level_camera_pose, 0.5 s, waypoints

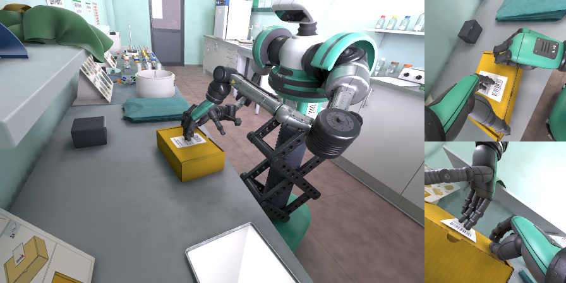R -77 374 758, -72 55 -42, -48 -83 -28, 5, tips 16 40 123, 24 59 126, 6 59 125, -10 40 66, -22 39 60. L 5 358 674, 26 96 -5, 95 -26 -17, 96, tips 15 12 123, 21 -106 124, 0 -121 122, -13 -107 122, -28 -104 102. Base. Camera 1244, 3 50 87, 100 -7 0
R481594440428555458452417472005t500500500i500500500m500500500r500500500l500500500 L501590418526596495595474483096t500500500i500500500m500500500r500500500l500500500 B500500500

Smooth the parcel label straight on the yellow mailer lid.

R480595439429556458452417472038t498466504i501500500 L505591415534594498594466493096i500499500m506524505r500501500
